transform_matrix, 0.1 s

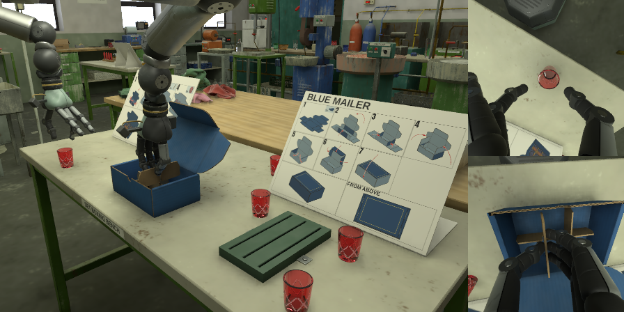R 448 -41 874, 1 13 -99, 1 99 13, 0, tips 0 -9 145, 23 7 147, 0 7 146, -23 7 146. L 374 391 889, 1 -10 -100, -41 91 -9, 60, tips 0 40 145, 23 -103 129, 0 -38 146, -23 -103 129. Base. Camera -22 -822 1220, 65 68 -33, 72 -69 -1
right matrix: -1.000 0.013 0.007 0.448 0.014 0.992 0.129 -0.041 -0.005 0.129 -0.992 0.874; gripper: 0.000; thumb: 0.000 -0.009 0.145; index: 0.023 0.007 0.147; middle: 0.000 0.007 0.146; ring: -0.023 0.007 0.146
left matrix: -0.914 -0.406 0.006 0.374 -0.404 0.909 -0.098 0.391 0.034 -0.092 -0.995 0.889; gripper: 0.060; thumb: 0.000 0.040 0.145; index: 0.023 -0.103 0.129; middle: 0.000 -0.038 0.146; ring: -0.023 -0.103 0.129
base: 0.000 0.000 0.000

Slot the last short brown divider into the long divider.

right matrix: -1.000 0.029 0.009 0.447 0.030 0.993 0.117 -0.040 -0.006 0.117 -0.993 0.866; thumb: 0.000 0.003 0.139; index: 0.023 0.000 0.144; middle: 0.000 0.001 0.144; ring: -0.023 0.001 0.144
left matrix: -0.914 -0.406 0.006 0.374 -0.405 0.909 -0.097 0.391 0.034 -0.092 -0.995 0.889; middle: 0.000 -0.038 0.147; ring: -0.023 -0.102 0.129
